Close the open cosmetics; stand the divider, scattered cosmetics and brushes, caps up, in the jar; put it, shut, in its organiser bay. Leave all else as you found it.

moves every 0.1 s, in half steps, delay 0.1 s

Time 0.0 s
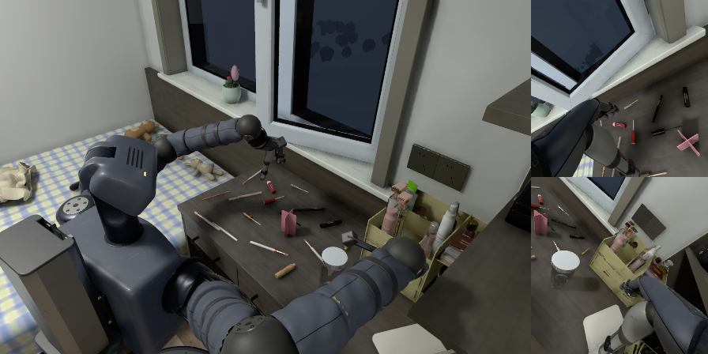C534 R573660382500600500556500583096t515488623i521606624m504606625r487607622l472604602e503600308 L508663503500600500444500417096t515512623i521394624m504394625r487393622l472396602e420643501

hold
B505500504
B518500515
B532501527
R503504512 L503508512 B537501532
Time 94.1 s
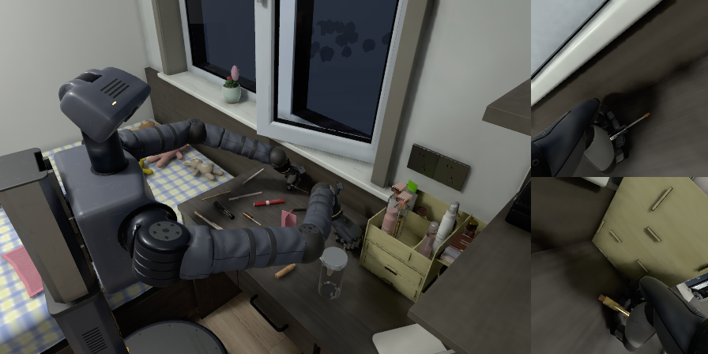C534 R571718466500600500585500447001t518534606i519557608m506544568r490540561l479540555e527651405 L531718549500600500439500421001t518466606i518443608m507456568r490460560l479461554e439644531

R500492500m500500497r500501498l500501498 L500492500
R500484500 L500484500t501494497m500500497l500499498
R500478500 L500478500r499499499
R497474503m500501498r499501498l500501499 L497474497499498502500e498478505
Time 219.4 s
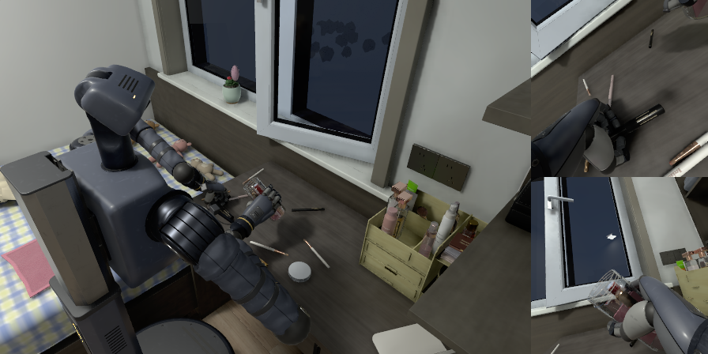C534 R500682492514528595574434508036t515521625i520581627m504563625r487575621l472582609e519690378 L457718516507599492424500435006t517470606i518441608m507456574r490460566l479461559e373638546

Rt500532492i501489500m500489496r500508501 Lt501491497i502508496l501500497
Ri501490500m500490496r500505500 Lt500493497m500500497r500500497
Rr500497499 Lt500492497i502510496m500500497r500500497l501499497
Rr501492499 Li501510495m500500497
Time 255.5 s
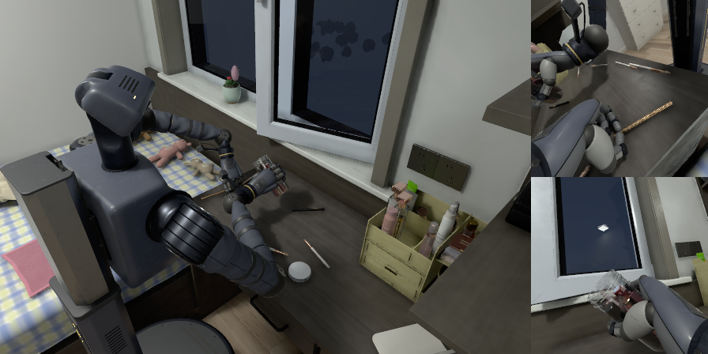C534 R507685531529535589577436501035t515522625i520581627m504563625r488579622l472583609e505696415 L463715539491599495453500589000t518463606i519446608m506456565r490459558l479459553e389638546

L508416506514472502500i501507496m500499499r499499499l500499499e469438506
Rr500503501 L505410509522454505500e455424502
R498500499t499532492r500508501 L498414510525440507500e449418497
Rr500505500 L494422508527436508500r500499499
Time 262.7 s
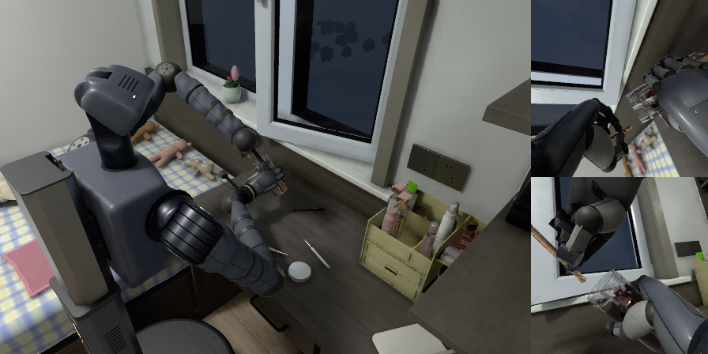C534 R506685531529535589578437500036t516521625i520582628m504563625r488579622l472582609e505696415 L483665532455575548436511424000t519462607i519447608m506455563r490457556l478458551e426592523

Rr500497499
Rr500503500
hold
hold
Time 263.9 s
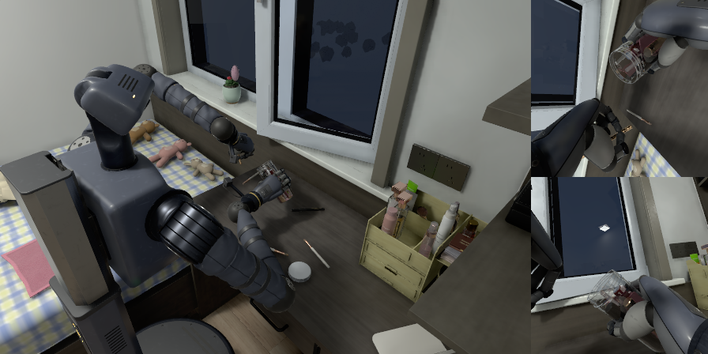C534 R511684518524535590577437504036t516521625i520582628m504563625r488578621l472582609e513695401 L476676538470585543408486463000t519462607i519447608m506455563r490457556l478458551e399600540

R517494457r500497500 L488548503468556507500t500494496
R511494470500498500500r500503500 L492546499470554504500
R505498485 L495544496471548502500e474534510
R502500496 L499544493472544503500
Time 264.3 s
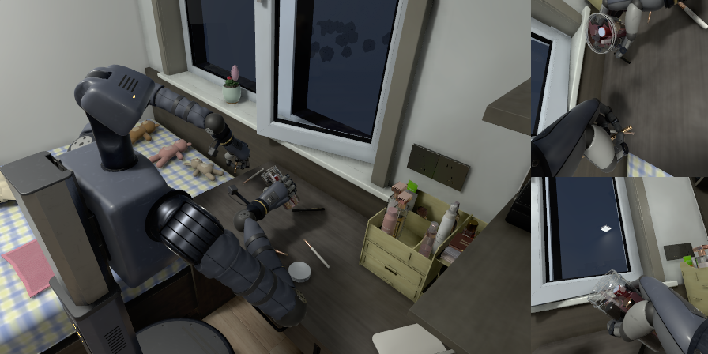C534 R515682508521535591577437506036t515522625i520582628m504563625r488575621l472582609e518692390 L473687538481593531403477509000t519463606i519447608m506455563r490457556l478458551e386608544

Ri500489500r500497500 L504544491471540502500
Rr500494499 L508546488469540501500
Rt498531493r500497500 L512550483465540500500
Rr500504501 L516556479462540501500
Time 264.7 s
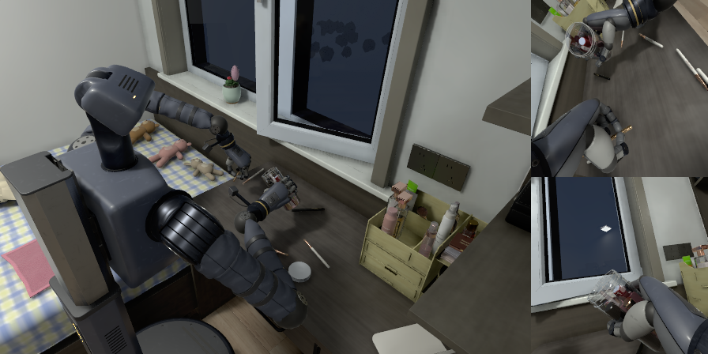C534 R515682508521535591577437506036t515522625i520582628m504563625r488575621l472582609e518692389 L474697535487598514412482543000t519463606i519447608m506455563r490457556l478458551e386619546

L519562478462536502500
L520562476464530501500
Rt499532492r500499500 L515552481474520499500
Rr500496499 L508538488487510499500e528532491
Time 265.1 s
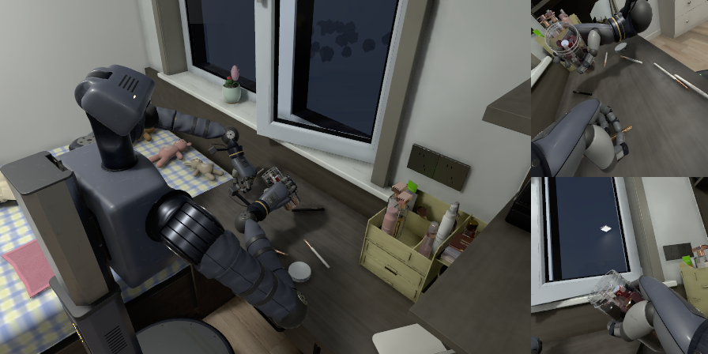C534 R515683508521535591577437506036t515521625i520582627m504563625r488578622l472582609e518692389 L479711529486598487428499570000t519463606i519447608m506455563r490457556l478458551e397641545

L503526493496504500500
Rr500502500 L502520496
L501512498
hold
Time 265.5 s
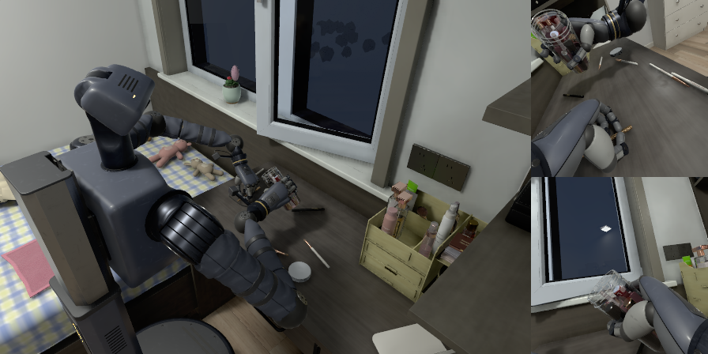C534 R515682508521535591577437506036t515522625i520582627m504563625r488575621l472582609e518692389 L479717527486598484430502572000t519463606i519447608m506455563r490457556l478458551e399643544

Rr500498500
Rr500495499
Rr500497500 Lt499495498i501505496
Rr500503500 L500500500t500498499i501502499
Lt500501500i500499500
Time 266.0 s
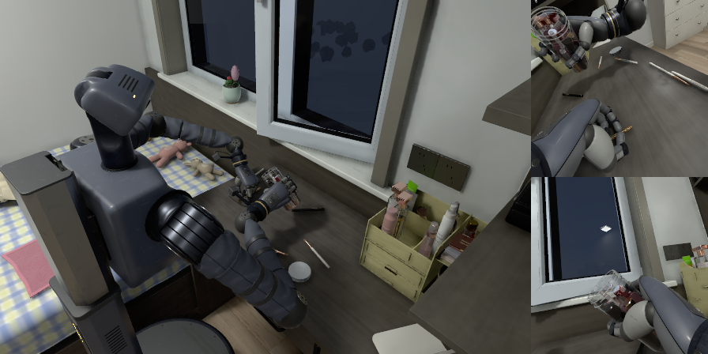C534 R515682508521535591577437506036t515522625i520582627m504563625r488574621l472582609e518692389 L479717527486598484430502572000t519463606i519447608m506455563r490457556l478458551e399643544

Lt501502500i500498500
Rr500497500 Lt500504500i499497500
Rr500493499 Lt500506500i499492500m500500502r500501501l500501501
Rr500496500 Lt499507500i499490500m500501506r500501504l500500503
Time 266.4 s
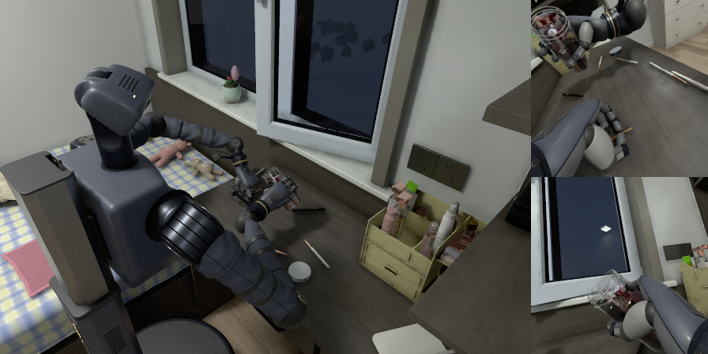C534 R515682508521535591577437506036t515522625i520582627m504563625r488577621l472582609e518692389 L479717527486598484430502572000t519465606i519445608m506455563r490457556l478458551e399643544

Rr500504501 Lt499504500m500502507l500501504
Ri501489500m501490496r500507501 Lt499502500m500501507r500501507l501502506
Rr500504500 Lm500500505r500501505l501502504
Rr500498499 L500496500t500499500i500501500r500501504l500500502
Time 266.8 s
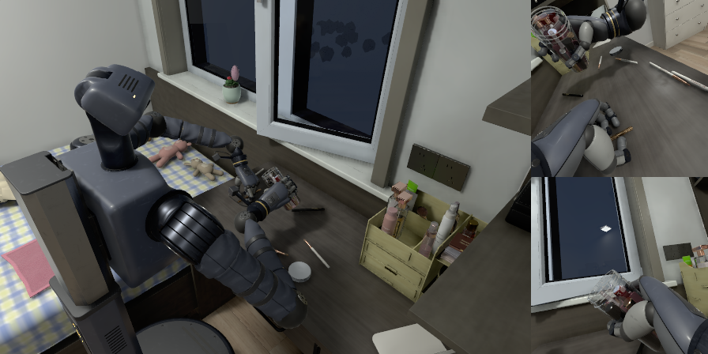C534 R515682508521535591577437506036t515522625i520582627m504563625r488578622l472582609e518692389 L479717527486598484430502572010t518471606i518435608m506457571r490459561l478459556e399643544

Rr500492499 L502478501t500499500m500499502r500500502l500500501
L506458505
Rr500503501 L528442521500498496500r500500501
Ri500489500r500508501 L549434542499494493500l501501501
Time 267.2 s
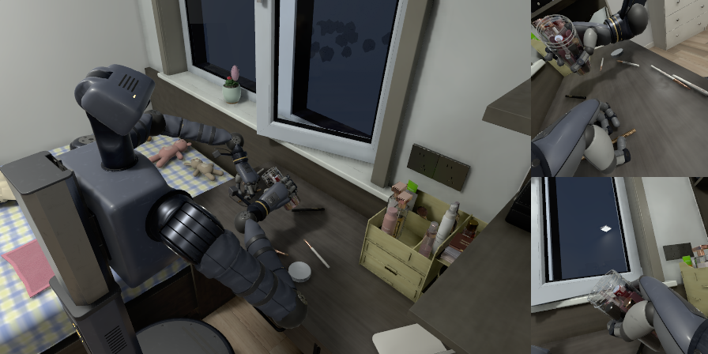C534 R515682508521535591577437506036t515522625i521581627m504563625r488573621l472582609e518692389 L480713528486598484430502572009t518470606i518436608m506456574r490459565l478460558e399641544

Ri500490500r500505500 L557444559503492493500e545476492
Rr500500499 L554464564512492492500
Rr500492499 L533496548513494495500
L511524525512496499500
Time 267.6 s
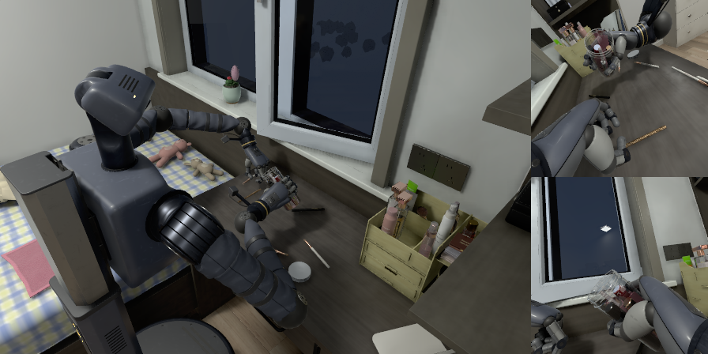C534 R515683508521535591577437506036t515522625i520581627m504563625r488578621l472582609e518692389 L492701540492599487427503568009t518470606i518436608m506456574r490460566l479461559e407637542

Rr500501500 L499524508
Ri500489500r500507501 L499510502
Rr500505501
Rr500501500
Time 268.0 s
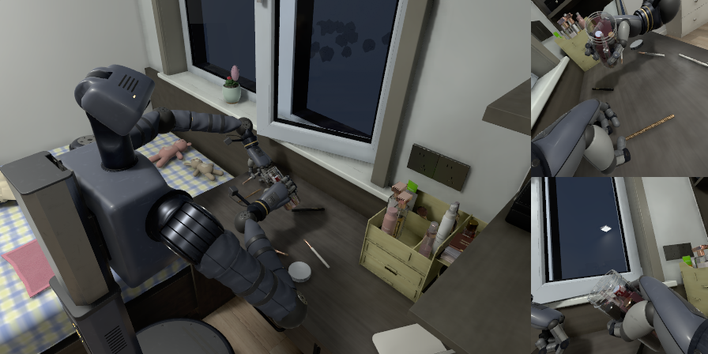C534 R515682508521535591577437506036t515522625i520581627m504563625r487577621l472582609e518692389 L493705543493599492425500567009t518470606i518436608m506456574r490460566l479461559e409638542

Rr500493499
hold
Rr500501500
Rr500507501
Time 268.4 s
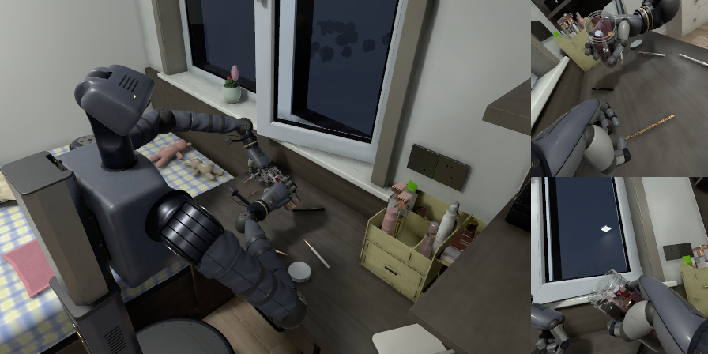C534 R515682508521535591577437506036t515522625i520581627m504563625r487573621l472582609e518692389 L493705543493599492426500567009t518470606i518436608m506456574r490460566l479461559e409638542

Rr500505501
Rr501500500
Rr500493499 L500502500
L501522498500504500500
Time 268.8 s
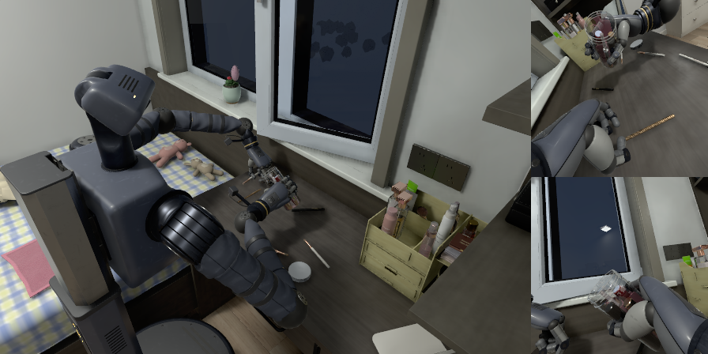C534 R515682508521535591577437506036t515522625i520581627m504563625r488578622l472582609e518692389 L493705543493599492426500567009t518470606i518436608m506456574r490460566l479461559e409638542

Rr500502500 L502542495500508500500
L505548494500510500500
L504546495502508501500
L502538496
